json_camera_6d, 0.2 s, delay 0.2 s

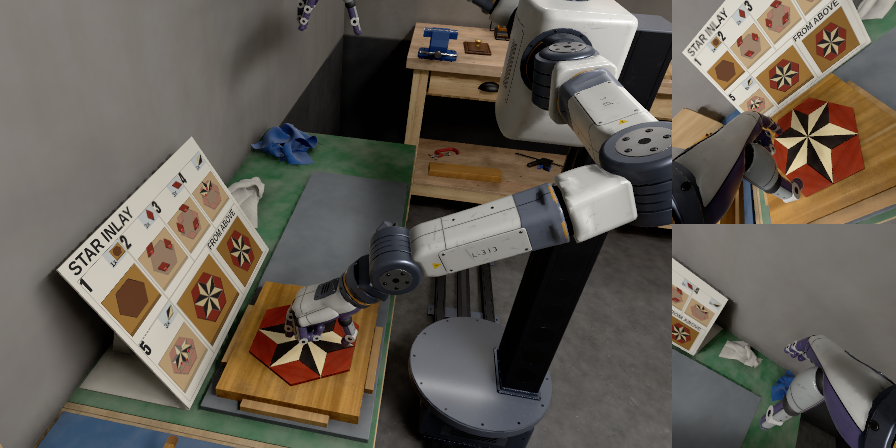R -13 -412 1044, -4 82 58, -98 -14 14, 96, tips 15 -12 123, 21 106 124, 4 106 125, -13 107 122, -28 104 102. L -28 183 816, -4 81 59, 98 14 -13, 52, tips 16 -3 122, 14 -97 125, 7 -44 74, -10 -41 65, -21 -39 59. Camera 711, 4 -82 -58
{"right": {"position": [-0.013, -0.412, 1.044], "rotation": [-0.191, 0.562, -0.805, -0.981, -0.140, 0.135], "gripper": 0.096, "thumb": [0.015, -0.012, 0.123], "index": [0.021, 0.106, 0.124], "middle": [0.004, 0.106, 0.125], "ring": [-0.013, 0.107, 0.122], "little": [-0.028, 0.104, 0.102]}, "left": {"position": [-0.028, 0.183, 0.816], "rotation": [0.192, -0.574, 0.796, 0.981, 0.143, -0.133], "gripper": 0.052, "thumb": [0.016, -0.003, 0.122], "index": [0.014, -0.097, 0.125], "middle": [0.007, -0.044, 0.074], "ring": [-0.010, -0.041, 0.065], "little": [-0.021, -0.039, 0.059]}}

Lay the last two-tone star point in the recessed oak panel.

{"right": {"position": [-0.012, -0.412, 1.044], "rotation": [-0.191, 0.562, -0.805, -0.981, -0.141, 0.135], "gripper": 0.096, "thumb": [0.015, -0.012, 0.123], "index": [0.021, 0.106, 0.124], "middle": [0.004, 0.106, 0.125], "ring": [-0.013, 0.107, 0.122], "little": [-0.028, 0.104, 0.102]}, "left": {"position": [0.021, 0.130, 0.767], "rotation": [0.191, -0.564, 0.803, 0.981, 0.143, -0.133], "gripper": 0.065, "thumb": [0.015, 0.008, 0.124], "index": [0.016, -0.101, 0.125], "middle": [0.007, -0.044, 0.074], "ring": [-0.010, -0.041, 0.065], "little": [-0.021, -0.040, 0.058]}}
